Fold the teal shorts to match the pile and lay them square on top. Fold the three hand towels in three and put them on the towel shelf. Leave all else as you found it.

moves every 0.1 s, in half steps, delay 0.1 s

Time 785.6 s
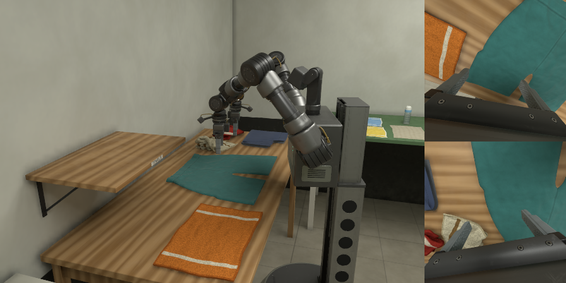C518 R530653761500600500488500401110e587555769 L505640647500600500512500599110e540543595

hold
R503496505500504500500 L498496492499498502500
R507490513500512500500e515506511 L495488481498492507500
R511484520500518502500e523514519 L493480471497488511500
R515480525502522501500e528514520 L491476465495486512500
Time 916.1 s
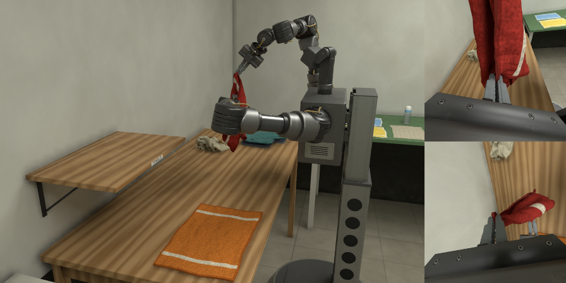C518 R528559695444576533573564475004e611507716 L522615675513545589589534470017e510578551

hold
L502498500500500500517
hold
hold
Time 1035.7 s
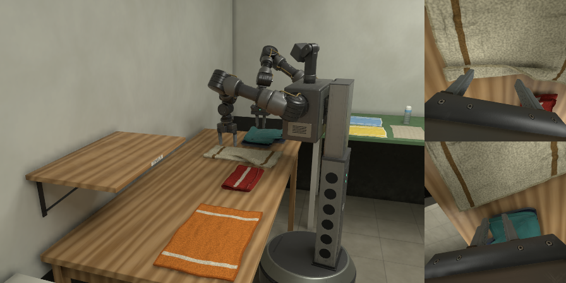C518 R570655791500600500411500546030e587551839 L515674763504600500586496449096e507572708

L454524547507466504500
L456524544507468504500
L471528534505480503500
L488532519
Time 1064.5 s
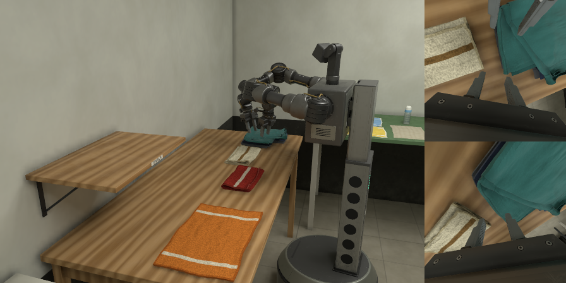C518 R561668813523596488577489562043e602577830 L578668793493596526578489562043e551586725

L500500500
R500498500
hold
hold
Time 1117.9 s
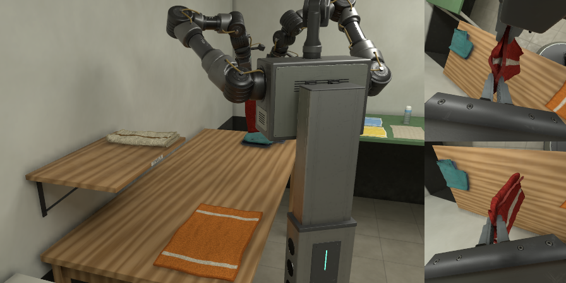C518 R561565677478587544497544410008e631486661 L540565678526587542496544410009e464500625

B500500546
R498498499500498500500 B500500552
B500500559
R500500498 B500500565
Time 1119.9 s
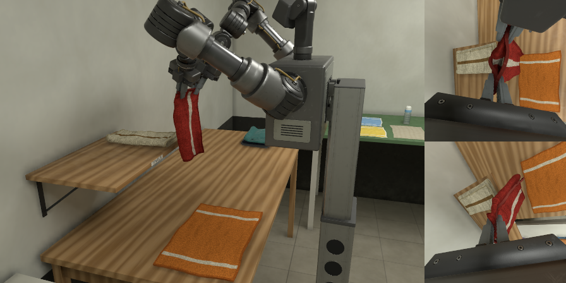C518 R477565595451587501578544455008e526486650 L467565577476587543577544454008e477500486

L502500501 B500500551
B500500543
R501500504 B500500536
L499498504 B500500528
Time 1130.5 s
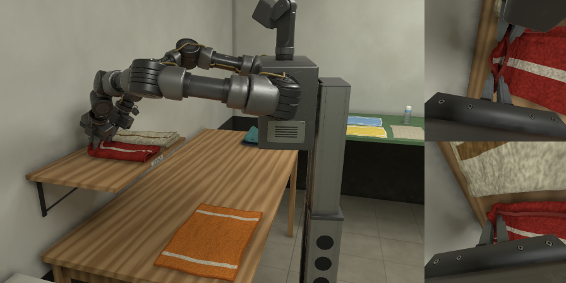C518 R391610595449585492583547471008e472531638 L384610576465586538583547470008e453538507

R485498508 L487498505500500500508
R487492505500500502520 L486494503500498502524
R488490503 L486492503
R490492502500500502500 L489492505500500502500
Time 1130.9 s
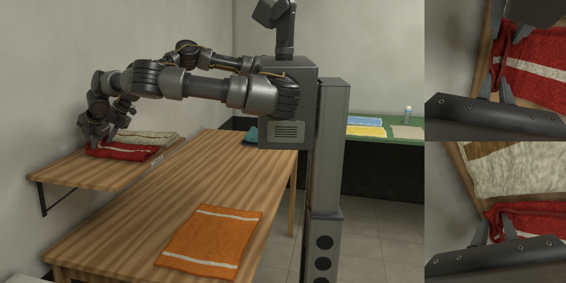C518 R388609597448585492583548471032e472532638 L381609576465586538583547471027e453538511

R492496502
R493498504 L495498503500500502500
R487500505502500501500 L487500505
R481500507503500503500 L479500507503500503500
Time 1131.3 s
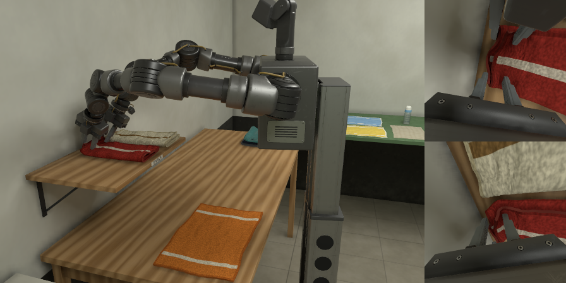C518 R385609598447585493582549471032e471533636 L378609578464585538583548471032e453539513

R477500508501500504500 L477500508
R475500508501500504500 L477500508501500504500
R477500508 L476500510
R483492506500500502500 L481492507501500504500
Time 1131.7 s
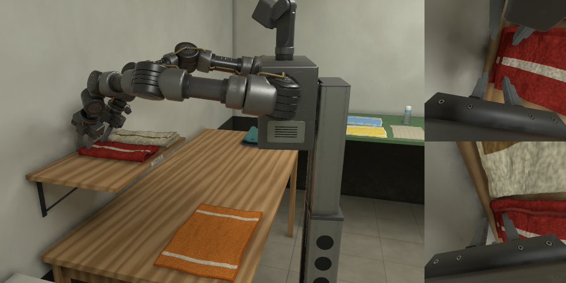C518 R381609599446584494581551472032e471535634 L374609579462584539582550471032e453541518

R497470503 L496472501
R509452496 L509452496
R517444494 L517444494
R523452494502498500500 L527450491500496498500
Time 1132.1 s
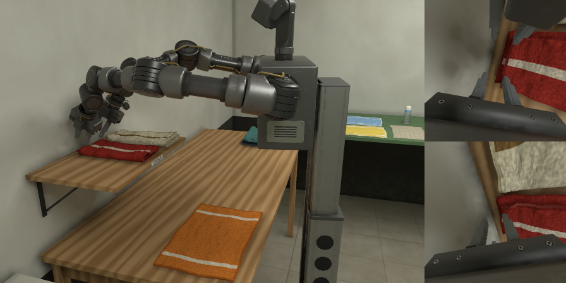C518 R381601599445583494581551472032e472530635 L374601579461583540581551472032e454537516

R529466499504490493500 L545466489498488492500
R535484501509484487500e511464503 L558482485497480486500e506462466
R540490502511482485500 L566490483496478483500e507464471
R541490500509480485503 L567492481496478483503
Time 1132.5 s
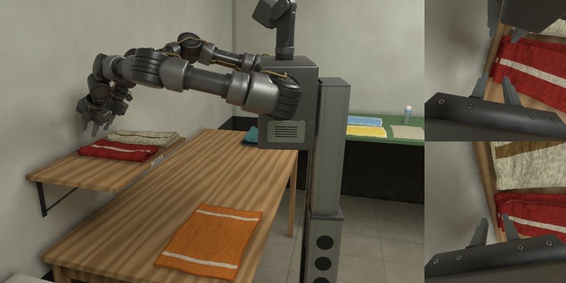C518 R388596599451587493586547482032e474523636 L385596576463587534587544480032e455529509

R542490502509480485500 L569490480498478482500
R542490504509480485500 L570488482498478484500
R540490502511482485500 L568488483496478483500
R542490502510482483500 L570490482496478483500
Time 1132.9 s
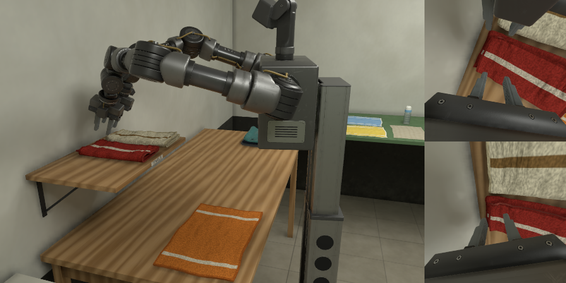C518 R398594599463593493593537499035e476518637 L400594572470592525594532496035e456525504

R541488500511480485500 L568490485498478482500
R542488502509480485500 L570488482498478482500
R542490502509480485500 L570488482496478483500e512468491
R542488504509482485503 L570490484496478483503e516460492
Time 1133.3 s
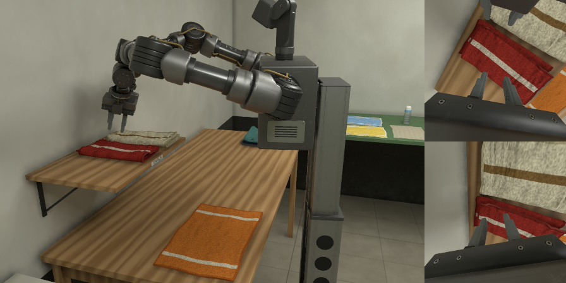C518 R406592599473596495595527514035e478514636 L414591568477595519597522510035e458521501

R540488504511482485500 L568488485496478483500e519456493
R542488504511480485500 L570488484496478483500e518460491
R542488502511480485500 L570488482496478484500e518460491
R542488504511482485500 L570488482498478484500e518464489
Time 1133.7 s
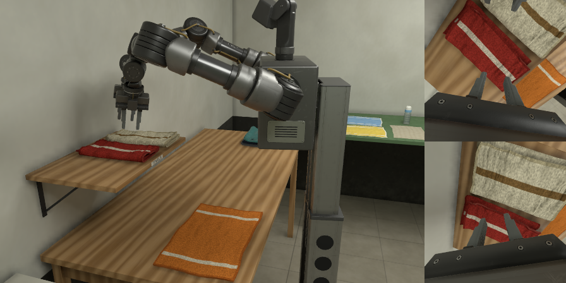C518 R413590600482598499595517527038e480510633 L427589565484598514596513524038e461512499

R540488502508482483500 L570488482498478482500e515472488
R542490504508480483500 L570488484498476482500e514476488
R540488504511480485500 L570488484496476483500e518470491
R540488504511480485503e508488482 L570486484496478483503e518474489
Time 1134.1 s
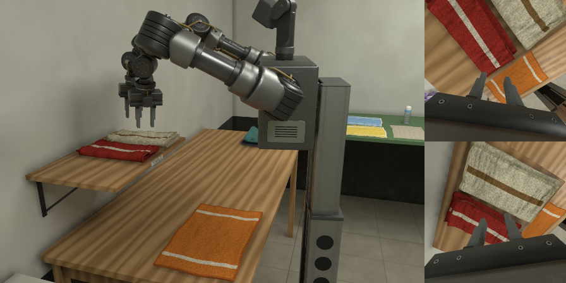C518 R422587601493600504591505541038e482506630 L441587562493599511592502539038e465506497

R540486504509482485500 L570488484498478482500e513484484
R536488503507484488500 L561490487498482484500
R521494501506490492500 L535494491498490490500
hold
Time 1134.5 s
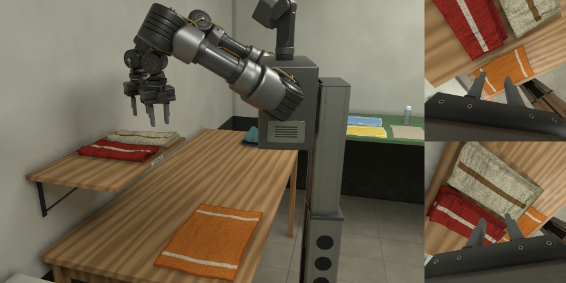C518 R428585601501600509586495550041e484504627 L453585559501600508586495550041e467504494

hold
L499502502500500500500
hold
hold
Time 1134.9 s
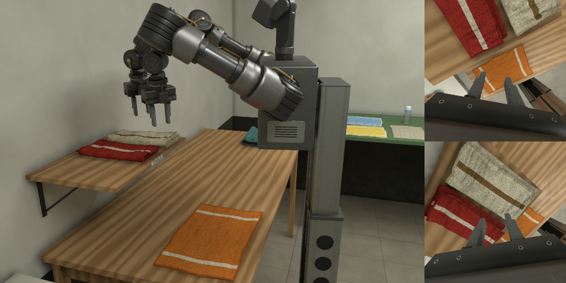C518 R428585602501600509586495550041e484504626 L452585559501600508586495551041e466504494

hold
hold
hold
B500500507
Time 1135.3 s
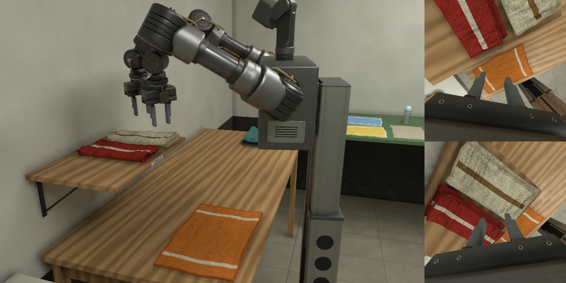C518 R428585601501600509586495550041e484504626 L453585559501600508586495550041e466504494

B499500521
R501500498 B498500539
L500498494 B497500555
R501498489 L501498489 B496500565
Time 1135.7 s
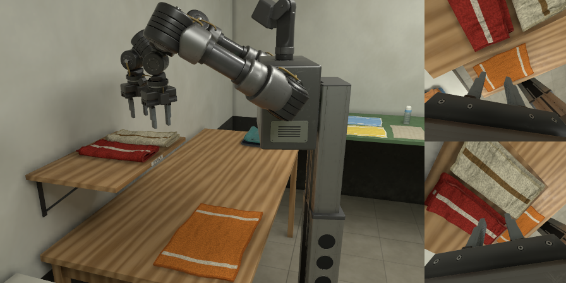C518 R426586588500600509581495558041e479504618 L454585548501600508581495558041e475504484

R502498491 B496500569
L503500497 B496500566
B497500560
B497500548
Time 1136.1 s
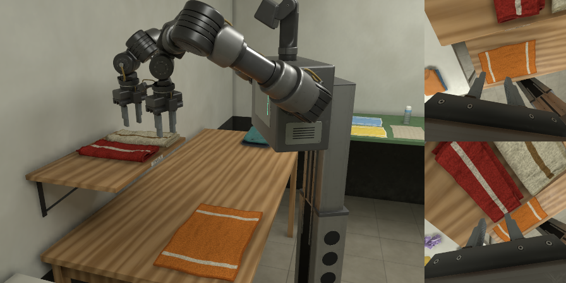C518 R427585557498600509568495573041e473504598 L463585524499600509568494573041e495504466

B498500532
R497500505 B499500516
L497500505 B497500511
R498500507 B491500522
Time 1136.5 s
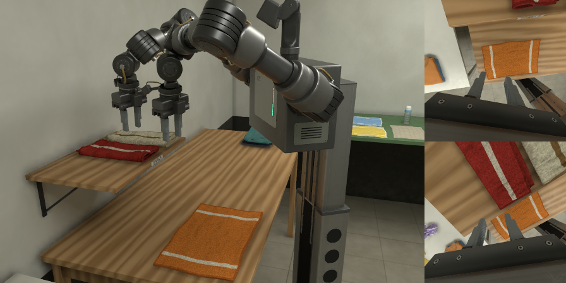C518 R429585548498600509563495577041e472504591 L467585517498600508563494578041e503504461

R500500502 B484499540
R509496496 L509496496 B478499556
B474498566
B473498569
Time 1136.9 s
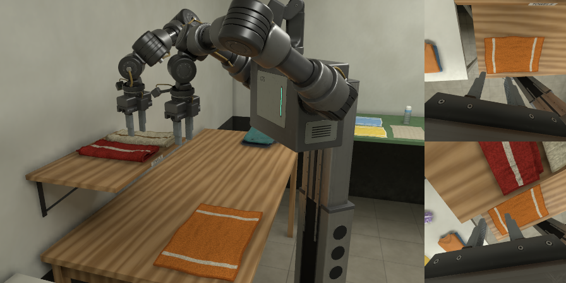C518 R441586530497600508551495586041e478504578 L483585505498600508551494586041e527504454

R504498499 B474498567
B477499558
B482499546
B488499530
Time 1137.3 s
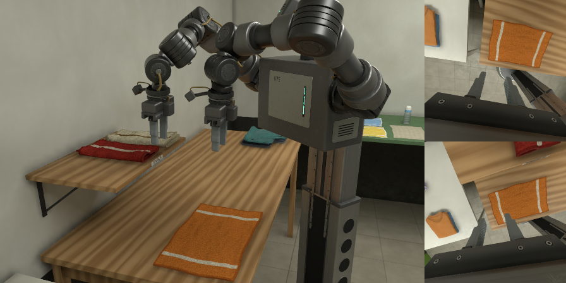C518 R461585509495600507535495594041e487504564 L507585492495600507534495594041e557504450

R494502501 L494502501 B494500515
R494502501
L494502501
hold
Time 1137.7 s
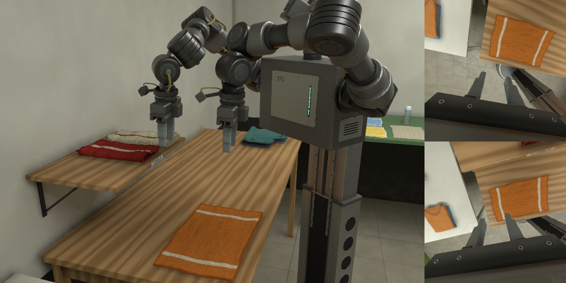C518 R462585508495600507533495594041e488504563 L508585491496600507533494594041e561504451

R500500502
hold
hold
hold
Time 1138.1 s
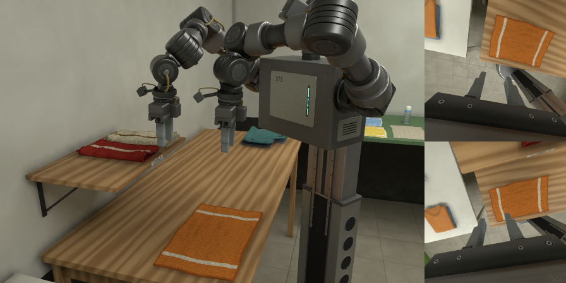C518 R462585508495600507533495594041e488504563 L508585492496600507533495594041e561504451

hold
hold
hold
R502502501 L502502501
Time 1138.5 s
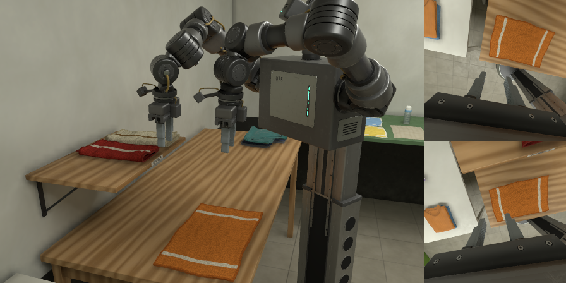C518 R462585508495600507533495594041e488504563 L508585491496600507533495594041e561504451

R502510500e500512500 L502512500e500512500
R500524500e500526500 L500524500e500526500
R500540500e500540500 L500538500e500540500
R498550500e498546500 L498548500e500546498
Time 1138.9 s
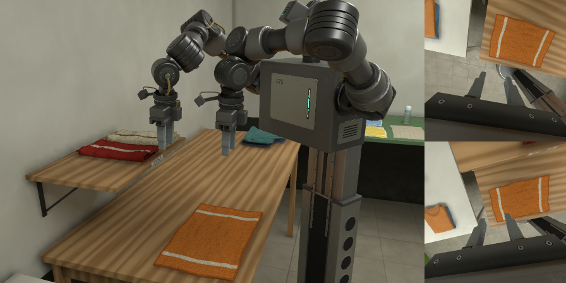C518 R462590508495600507533495594041e488508563 L508589491496600507533495594041e561509451

R500556500e496550499 L500558500e497552497
R500550500e496546501 L500552500e498548499
R502546500e498544500 L500546500e500544500
R500538500e502542500 L500538500e500540502
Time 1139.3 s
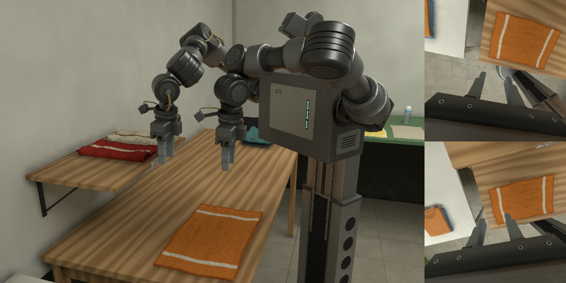C518 R462602508495600507533495594041e487518563 L508601491496600507533494594041e560518450

R500540502e502542500 L502538500e500542500
R500542502e500542500 L500542500e500544500
R500544500e500544500 L500544500e500544500
R500542500e500544500 L500542500e500542500
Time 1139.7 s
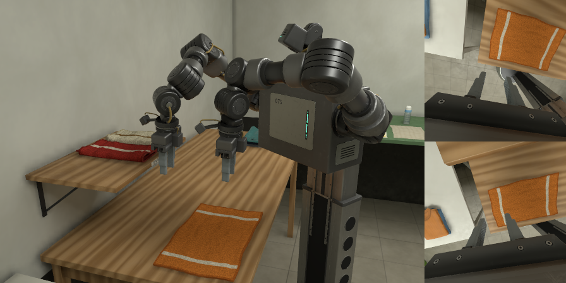C518 R462609508495600507533495594041e488527563 L508609491496600507533495594041e560527450

R500544500e500544500 L500544502e500544500
R500542500e500544500 L500544502e500544500
R500542500e500544500 L500544502e500544500
R500540500e500540500 L500540500e502540500
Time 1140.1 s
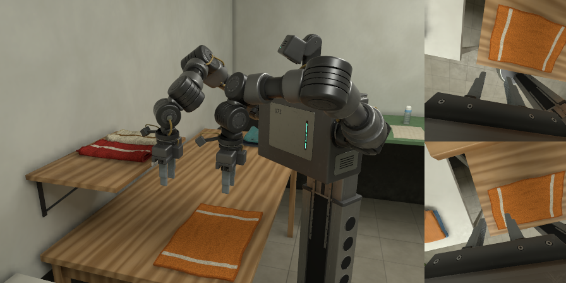C518 R462618508495600507533495594041e488536562 L508618492496600507533495594041e560536450

R500538502e502538501 L500536500e502538501
R500528502e506534500 L500528500e505534503
R500514500 L500514500
hold
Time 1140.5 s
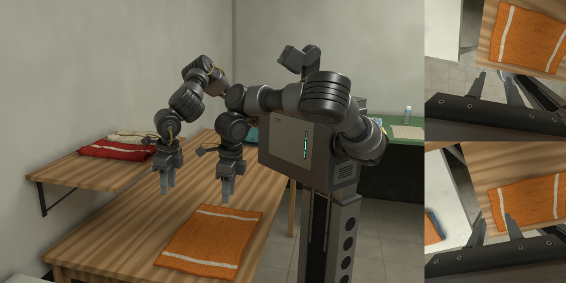C518 R462624508495600507533495594041e488543563 L508624491496600507533495594041e561543451

hold
hold
hold
R496528501500500502500 L500528500
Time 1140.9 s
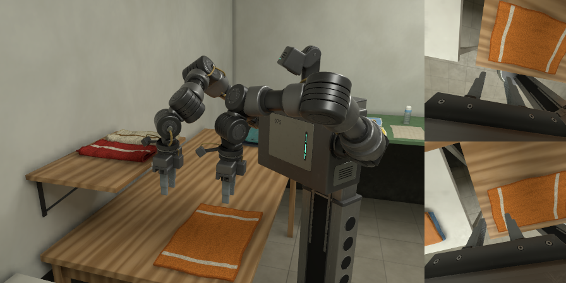C518 R462624508495600507533495594041e488542562 L508624491496600507533495594041e561543451

R494554501501500504500 L500554500
R492570502501498504500 L500570500500500498500
R490568501501498504500 L500570500
R490568502501498504500e475548492 L500568500500498498500
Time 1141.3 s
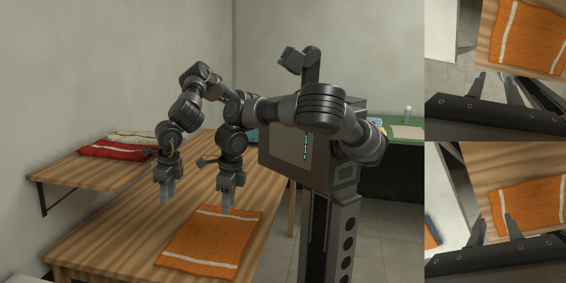C518 R461636508492599508532495594041e484549561 L508636491497600507533494594041e557550449

R492566502501500506500e479550489 L500566502
R492566502501500506500 L500568502
R492566500501498506500 L500568500500500498500
R492568500501498504500e483552490 L500568498e479540499
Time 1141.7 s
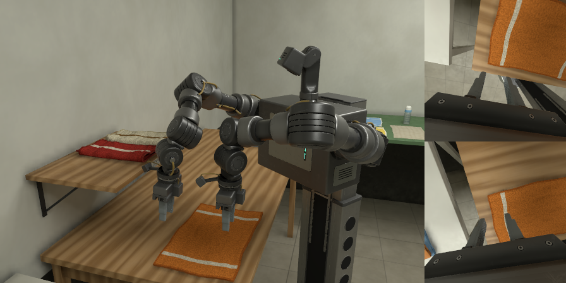C518 R459651508488599509532495595041e481558559 L508651492498600507532494595041e552560448

R492568502501498504500e483556490 L500568500e480538501
R491568504501500504500 L500568500498498500500
R490560502501498506500 L500562502
R496538499 L500540502
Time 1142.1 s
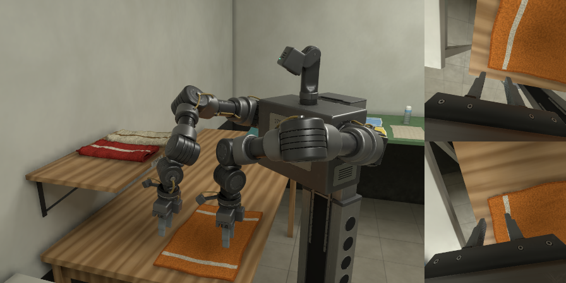C518 R457663509486598510531495595041e478569557 L508663492498600506531495595041e548568448

R500514500 L500514500500500500500
R500500500 L502500500
hold
hold
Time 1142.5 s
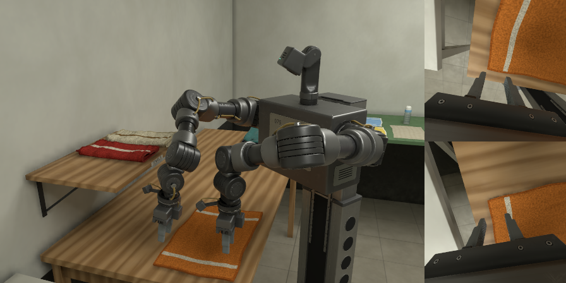C518 R457665508485598510531495595041e478570557 L508665492498600506531495595041e548570448

hold
R496524501 L500522500
R491546504e487546499 L502546500
R489560505 L502560500
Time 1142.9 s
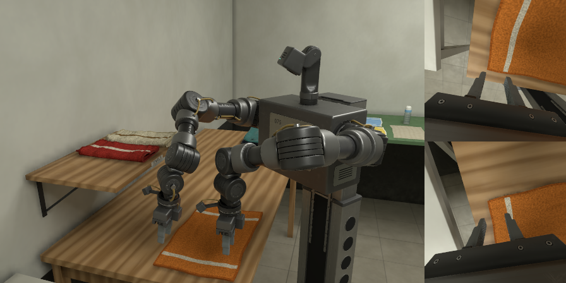C518 R456670509485598510531495595041e477574556 L508670492498600506531495595041e547573447

R484558504500502502500 L500560498
R486558503 L502558500
R490556502e499554494 L504558499500500500500
R490556502e495554497 L502556500
